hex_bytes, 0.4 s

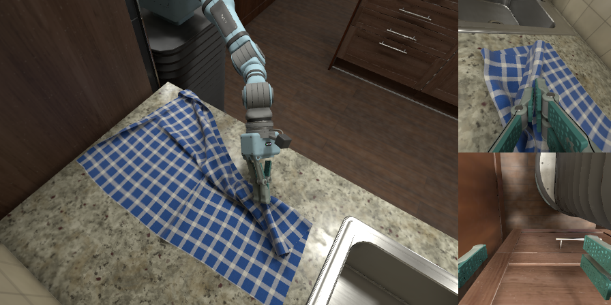R -544 877 1010, 0 100 0, 82 0 -57, 120. L 100 556 233, 9 58 -81, -83 -42 -38, 2. Camera 1527, 3 85 53, 100 -3 0

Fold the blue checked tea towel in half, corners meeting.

8008008008008008000008726996BC9756937A6FFF
